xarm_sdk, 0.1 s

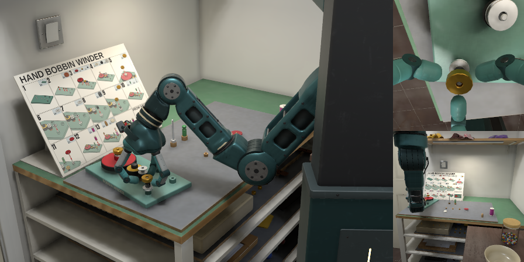R 105 458 59, 0 0 -100, 31 -95 0, 40, tips 0 -28 136, 24 14 136, -25 14 136. Base. Camera -954 266 664, 91 6 -40, 6 -100 -2
arm.set_servo_cartesian([104.6, 458.3, 59.0, -180.0, 0.0, 17.8])
arm.set_gripper_position(230)
arm.move_thumb(0.0, -28.1, 136.2)
arm.move_index(24.3, 14.0, 135.9)
arm.move_middle(-24.7, 14.3, 136.2)
base.move(0.0, 0.0, 0.0)

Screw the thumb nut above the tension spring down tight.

arm.set_servo_cartesian([105.6, 458.6, 58.9, -180.0, 0.0, 31.8])
arm.set_gripper_position(231)
arm.move_thumb(0.0, -28.0, 136.2)
arm.move_index(24.2, 14.4, 136.0)
arm.move_middle(-24.9, 14.1, 136.3)
